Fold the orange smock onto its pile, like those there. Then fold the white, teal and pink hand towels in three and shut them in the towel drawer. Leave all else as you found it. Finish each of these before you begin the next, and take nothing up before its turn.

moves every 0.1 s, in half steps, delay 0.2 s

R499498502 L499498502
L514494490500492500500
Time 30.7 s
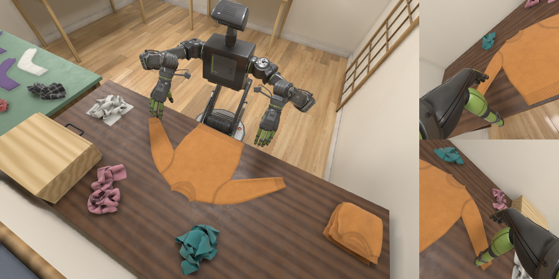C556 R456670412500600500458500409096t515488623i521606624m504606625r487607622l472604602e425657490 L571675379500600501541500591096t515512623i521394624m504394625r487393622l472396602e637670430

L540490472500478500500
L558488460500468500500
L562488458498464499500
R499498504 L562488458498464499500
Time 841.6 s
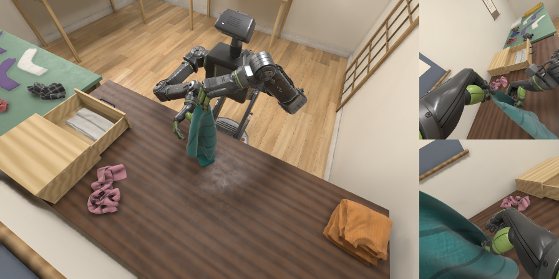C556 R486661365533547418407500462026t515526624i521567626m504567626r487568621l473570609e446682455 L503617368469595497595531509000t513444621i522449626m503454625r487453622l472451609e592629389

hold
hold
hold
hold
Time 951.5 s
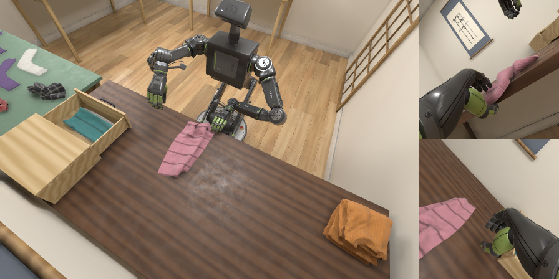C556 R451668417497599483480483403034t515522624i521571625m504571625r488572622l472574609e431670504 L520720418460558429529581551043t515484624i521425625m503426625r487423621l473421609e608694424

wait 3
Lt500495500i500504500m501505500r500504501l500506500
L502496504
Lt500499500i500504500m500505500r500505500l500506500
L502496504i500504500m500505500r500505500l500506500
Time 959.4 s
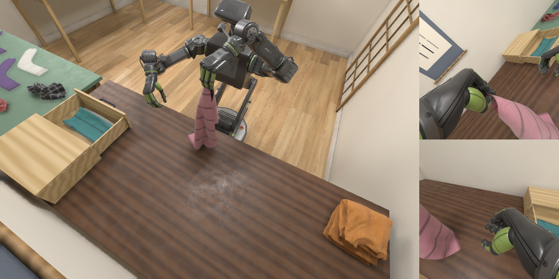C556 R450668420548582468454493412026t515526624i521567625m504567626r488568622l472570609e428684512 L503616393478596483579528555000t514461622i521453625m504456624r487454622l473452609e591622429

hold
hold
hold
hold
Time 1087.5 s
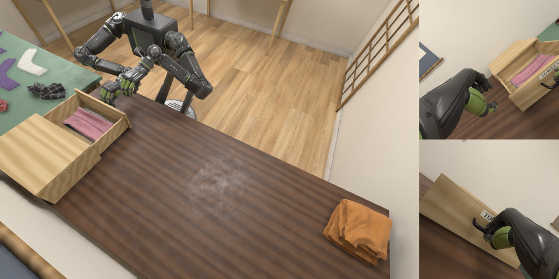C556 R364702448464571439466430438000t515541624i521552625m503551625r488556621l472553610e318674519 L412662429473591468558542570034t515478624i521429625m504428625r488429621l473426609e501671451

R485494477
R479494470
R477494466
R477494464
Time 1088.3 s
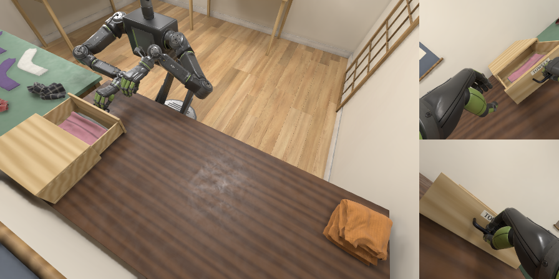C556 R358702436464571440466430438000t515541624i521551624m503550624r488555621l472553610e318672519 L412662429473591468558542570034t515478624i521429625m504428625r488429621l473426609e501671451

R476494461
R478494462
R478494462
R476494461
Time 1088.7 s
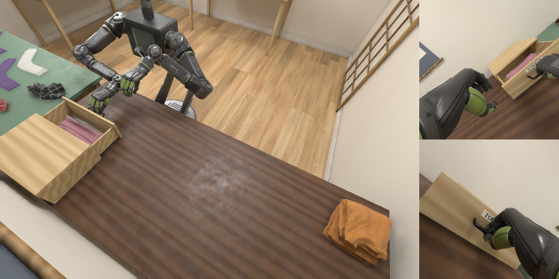C556 R354702429463571440467430437000t515541624i521550624m503550624r488555621l472553610e318672518 L412662429473591468558542570034t515478624i521429625m504428625r488429621l473426609e501671451

R476494461
R476494461
R478494462497500498500
R478494462
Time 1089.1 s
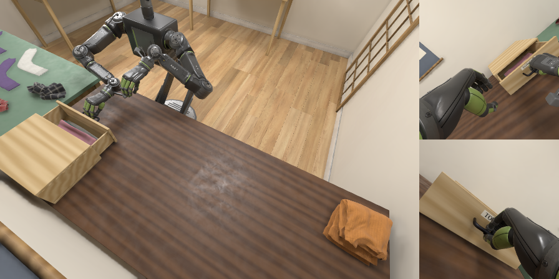C556 R349702421463571440467430437000t515541624i521550624m503549624r488554621l472553610e319671517 L412662429473591468558542570034t515478624i521429625m504428625r488429621l473426609e501671451

R478494462
R476494461500500497500
R478494465
R481494469
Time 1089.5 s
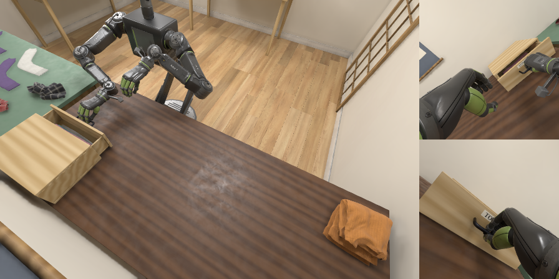C556 R345702414462571440467429437000t515541623i521550624m503549624r488554621l472552609e321671516 L411662429473591468558542570034t515478624i521429625m504428625r488429621l473426609e501671451

R483494473497500498500
R485494477
R490492483
hold
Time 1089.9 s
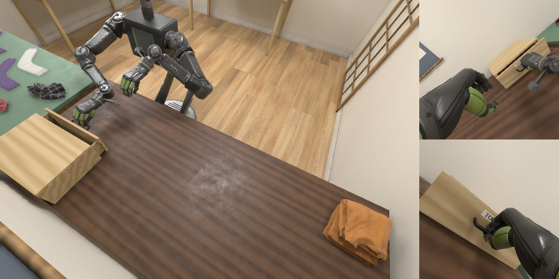C556 R341702407461571441467430437000t515541623i521550624m503549624r488554621l472552609e323671513 L412662429473591468558542570034t515478624i521429625m504428625r488429621l473426609e501671451

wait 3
R497492498
R496492495
R495492494
R495492494
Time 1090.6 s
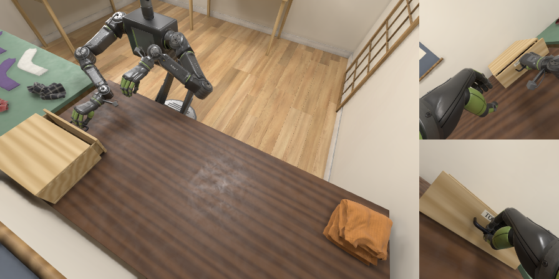C556 R340702406462571441467430437000t515541623i521550624m503549624r488554621l472552609e324670513 L412662429473591468558542570034t515478624i521429625m504428625r488429621l473426609e501671451

R495492494
R495492494
R495492494
R495492494
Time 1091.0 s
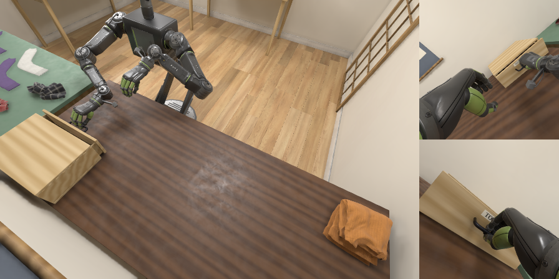C556 R340702405461571441467430437000t515541623i521550624m503549624r488554621l472552609e324670512 L412662429473591468558542570034t515478624i521429625m504428625r488429621l473426609e501671451

R495492494
R495492494
R495492494
R494492491
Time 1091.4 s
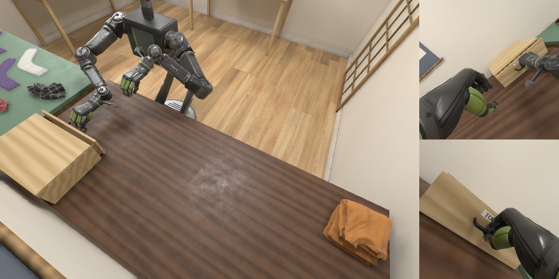C556 R339702404461571441467430437000t515541623i521550624m503549624r488554621l472552609e325670512 L412662429473591468558542570034t515478624i521429625m504428625r488429621l473426609e501671451

hold
R495492494
R495492494
R495494494
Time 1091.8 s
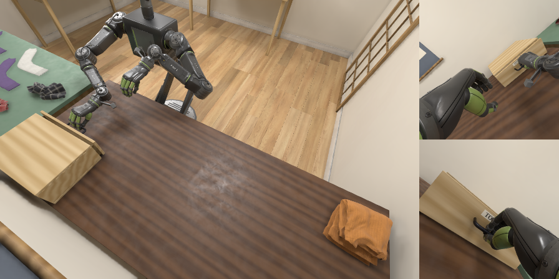C556 R339702403461571441467430437000t515541623i521550624m503549624r488554621l472552609e325670512 L412662429473591468558542570034t515478624i521429625m504428625r488429621l473426609e501671451

R495494494
R495492494
R495492494
R495494494
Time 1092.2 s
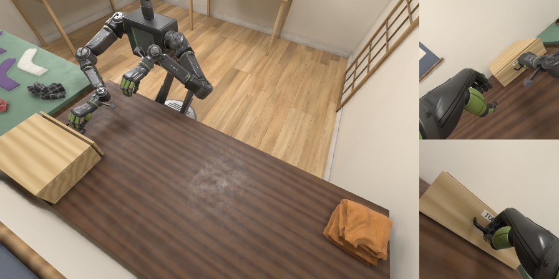C556 R338702402461571441467430437000t515541623i521550624m503549624r488554621l472552609e326670511 L412662429473591468558542570034t515478624i521429625m504428625r488429621l473426609e501671451

R495494494
R495492494
R495492494
R495494494
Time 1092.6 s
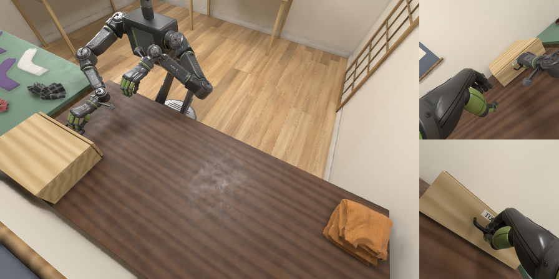C556 R337702401461571441467430437000t515541623i521550624m503549624r488554621l472552609e326670511 L412662429473591468558542570034t515478624i521429625m504428625r488429621l473426609e501671451

R495494494
R495492494
R495492494
R494492491
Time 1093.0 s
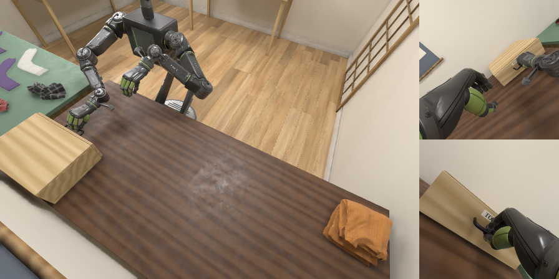C556 R337702400461571441467430437000t515541623i521550624m503549623r488554621l472552609e327670510 L412662429473591468558542570034t515478624i521429625m504428625r488429621l473426609e501671451

Re503492495
R493492493
Rm501497498r500499500l502496499
Rt507538477i498482491m501495497r500499500
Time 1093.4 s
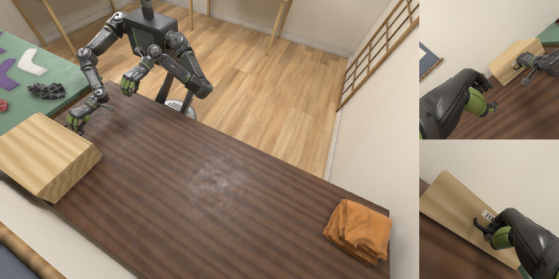C556 R337703399461571441467430437000t514541623i521548623m504547622r488553620l471553610e327670510 L412662429473591468558542570034t515478624i521429625m504428625r488429621l473426609e501671451

R494488498
Rt503521491i499491496m500497499l501497499
R496488499t499500500i500500499m499500500l500500499
R497486500t500498500i500502499m500503500r500503500l500503500
R496488502t500497500i500504500m500505500r500505500l499504500
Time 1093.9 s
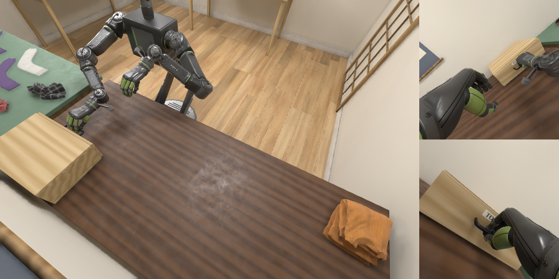C556 R337703399462571440467430437000t514541623i521548624m504546622r488551620l471554610e327670510 L412662429473591468558542570034t515478624i521429625m504428625r488429621l473426609e501671451

R498490503t501492499i500512501m499510501r500511501l500512500
R501492506t501487499i500516502m500514502r500514501l501515499
R501494508t501486499i500514501m500516502r499512502l501512499
Rt501492500i500509501m500512502l501507499
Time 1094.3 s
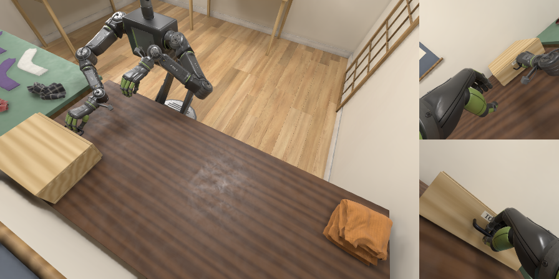C556 R336701398462571440467429438007t514533624i521555624m503553623r488559620l471561610e327669510 L411662428473591468558542570034t515478624i521429625m504428625r488429621l473426609e501671451

R499498504t500499501m501507502
R500498503r500501500
Ri500501500
Rt500502500
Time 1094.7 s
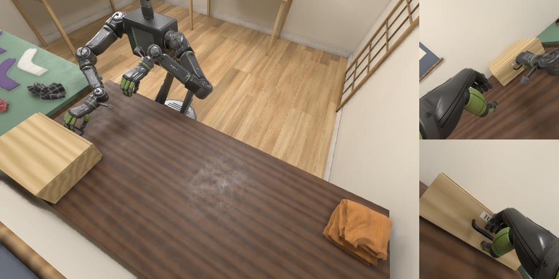C556 R337701399463571440466429438029t515523624i521567625m504568625r487568622l472571609e326669510 L412662429473591468558542570034t515478624i521429625m504428625r488429621l473426609e501671451

Rt500501500
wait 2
R503494510487502508500t500497500i500503500m500503499r500503500l500503500
R507490517475502514500
R510490520470502515500m500503500r500503500
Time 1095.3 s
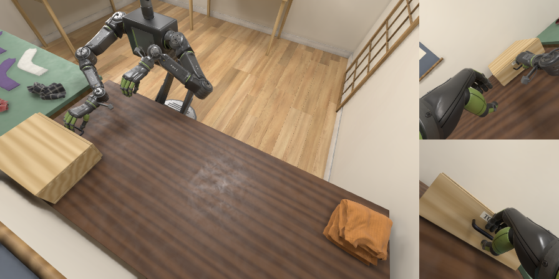C556 R337700400461568438468427440029t515525624i521568625m504569626r487569621l472572609e327670511 L412662429473591468558542570034t515478624i521429625m504428625r488429621l473426609e501671451

R509488519468504517500e512524501
R509490519468504517500e514518498
R509490519468504517500
R510490517468504517500
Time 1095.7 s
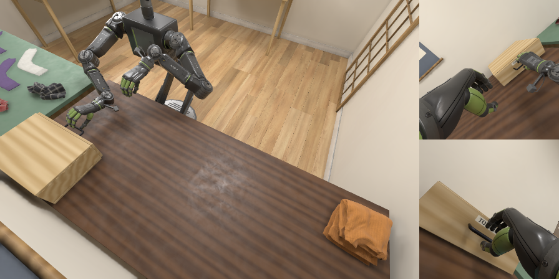C556 R339698403452547426477412459034t515522624i521571625m504572625r487572622l472574609e328675512 L412662429473591468558542570034t515478624i521429625m504428625r488429621l473426609e501671451

R510490517471504516500
R510490517471502516500
R507490517468502517500
R506490519468504517500
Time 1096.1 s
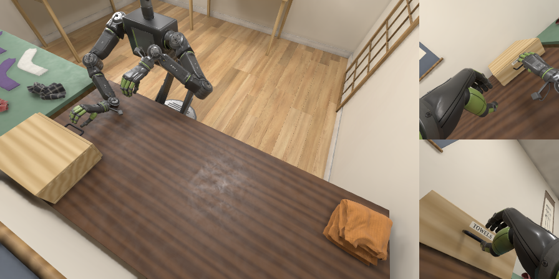C556 R341695406446523419488403481034t515522624i521571625m504572625r487572622l472574609e333680511 L412662429473591468558542570034t515478624i521429625m504428625r488429621l473426609e501671451

R499500502500500500500
R500498500
hold
hold
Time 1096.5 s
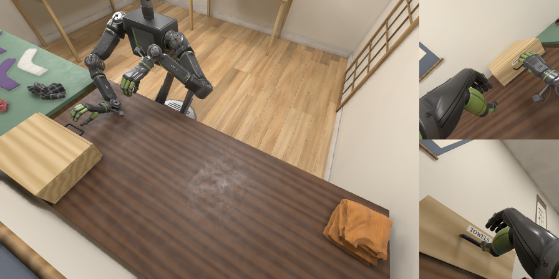C556 R341694407446519418489402485034t515522624i521571625m504572625r487572622l472574609e334681511 L412662429473591468558542570034t515478624i521429625m504428625r488429621l473426609e501671451

hold
R499486509513498492500
R500468517522496486500
R499452522526494484500
R500456524526492484500
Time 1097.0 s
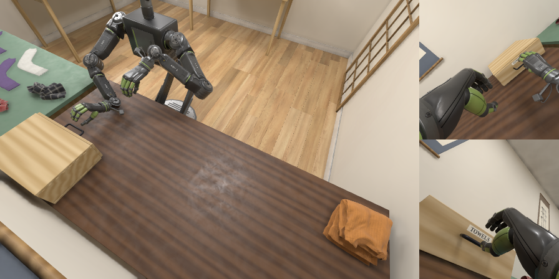C556 R341693407447525419486403479034t515522624i521571625m504572625r487572621l472574609e332680511 L412662428473591468558542570034t515478624i521429625m504428625r488429621l473426609e501671451

R500456524525492486500
R499458526525494486500e461458516
R495462531522496486500e460456521
R489466536520496490500
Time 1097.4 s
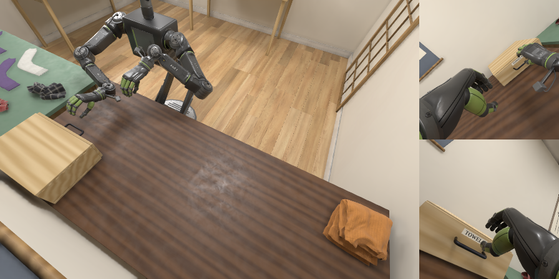C556 R342684413456549424476413458034t515522624i521571625m504572625r487572621l472574609e318670517 L411662429473591468558542570034t515478624i521429625m504428625r488429621l473426609e501671451

R485468541519496491500
R486468544517496490500
R486466544517496490500
R484468543519494491500
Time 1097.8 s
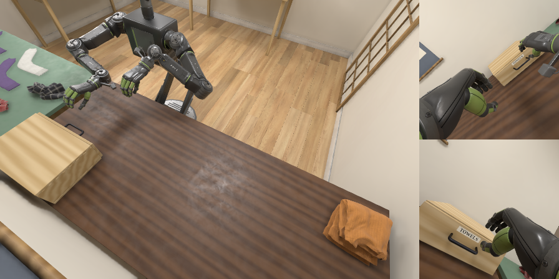C556 R340677421463562431471422445034t515522624i521571625m504572625r487572621l472574609e310662523 L411662429473591468558542570034t515478624i521429625m504428625r488429621l473426609e501671451

R483468544519494491500
R483468544517496490500
R486468544517496490500e477464533
R486468544519496491500e478462534
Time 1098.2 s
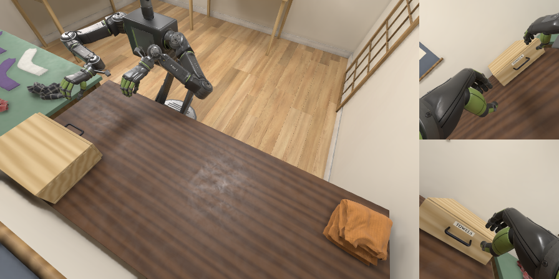C556 R337672430469572438469431435034t515522624i521571625m504572625r487572621l472574609e305657529 L411662429473591468558542570034t515478624i521429625m504428625r488429621l473426609e501671451

R486472544515496493500e479468536 Le500500500
R485476546511496495500e479474539
R485480548511496495500
R485474546508496496500
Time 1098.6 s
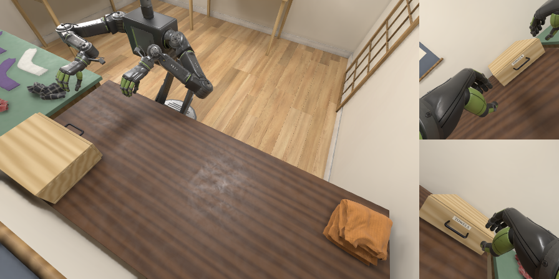C556 R334667439475580446467441427034t515522624i521571625m504572625r487572621l472574609e300650537 L411662429473591468558542570034t515478624i521429625m504428625r488429621l473426609e502671451

R485478546510496497500
R485478546510496497500
R485478546510496497500
R486478547510498497500
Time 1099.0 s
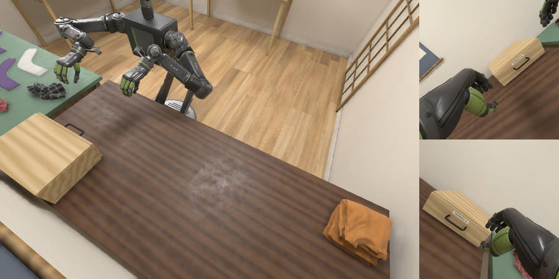C556 R331662449479585451468447422034t515522624i521571625m504572625r487572622l472574609e296646546 L411662429473591468558542570034t515478624i521429625m504428625r488429621l473426609e501671451

R486478547511498495500
R485478546509496494500
R486478544508496496500
R487480542510496497500
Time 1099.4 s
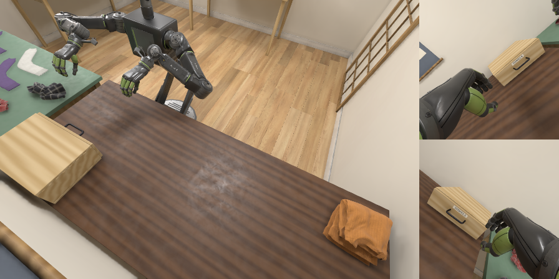C556 R328658459483589457468454417034t515522624i521571625m504572625r487572621l472574609e293643556 L411662429473591468558542570034t515478624i521429625m504428625r488429621l473426609e501671451

R493486527
hold
R502498501
hold
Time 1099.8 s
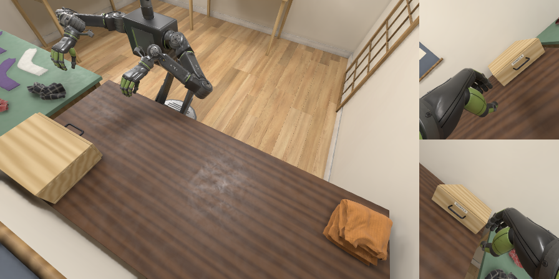C556 R326655466486591461469458414034t515522624i521571625m504572625r487572621l472574609e292641564 L411662429473591468559542570034t515478624i521429625m504428625r488429621l473426609e501671451

hold
hold
hold
hold
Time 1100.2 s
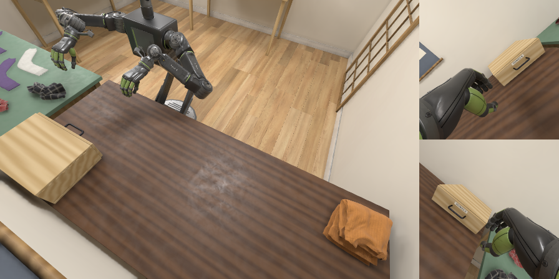C556 R326655466486591461469458414034t515522624i521571625m504572625r487572621l472574609e292641564 L411662429473591468559542570034t515478624i521429625m504428625r488429621l473426609e501671451

hold
hold
hold
hold
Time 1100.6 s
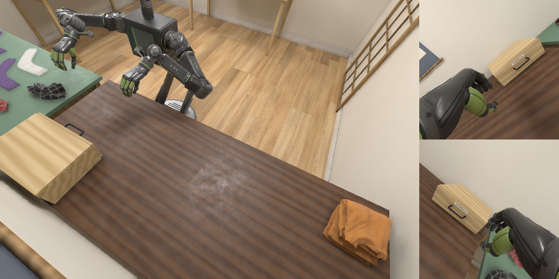C556 R326655466486591461469458414034t515522624i521571625m504572625r487572621l472574609e292641564 L411662429473591468559542570034t515478624i521429625m504428625r488429621l473426609e501671451

done
